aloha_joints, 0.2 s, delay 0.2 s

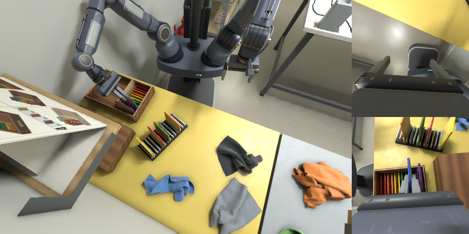R joints 36 25 26 81 5 70 -89, 515 -281 130, 16 56 -82, 96 -28 0, 7. L joints -22 3 -12 104 -20 78 15, 370 231 172, 0 0 -100, 0 -100 0, 110. Torso joints 370. Base. Camera 884 56 801, -41 -10 -91, -16 99 -4
[-0.387, 0.044, -0.203, 1.814, -0.343, 1.363, 0.269, 1.00, 0.624, 0.445, 0.461, 1.412, 0.087, 1.216, -1.552, 0.06, 0.370, 0.000, 0.000, 0.000]

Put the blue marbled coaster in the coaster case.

[-0.387, 0.044, -0.203, 1.814, -0.343, 1.363, 0.269, 1.00, 0.631, 0.458, 0.458, 1.430, 0.086, 1.189, -1.566, 0.04, 0.370, 0.000, 0.000, 0.000]
